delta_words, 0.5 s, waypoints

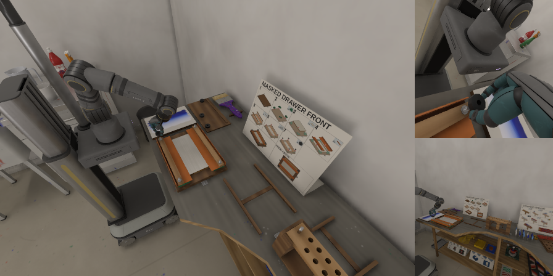R -268 614 663, 0 100 0, -84 0 54, 13, tips 13 22 105, 13 57 105, 6 38 53. Base. Camera 703, -4 71 71, 100 5 0

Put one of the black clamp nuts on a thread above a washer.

R right 1 down 14 away 1 tipaway 0 close 13t501511498i502488497m500500500 B500500500
